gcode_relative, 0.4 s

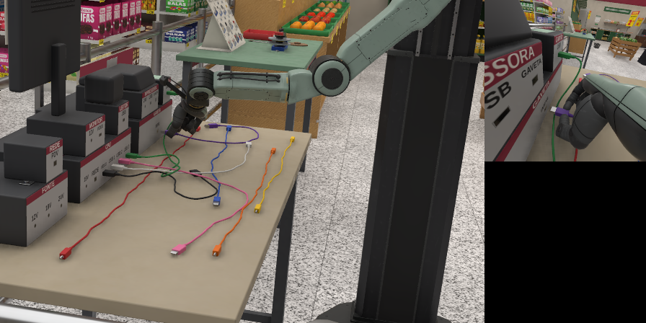R 86 -719 23, -8 -46 -88, -99 9 4, 3, tips 23 38 129, 24 67 132, 8 55 75, -14 52 66. Base. Camera 2111 -164 574, -95 -16 -28, -19 98 7

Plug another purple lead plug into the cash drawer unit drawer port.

G91 G1 X-0.2 Y-9.9 Z0.1 A0.2 B0.6 C-0.5 S0.0
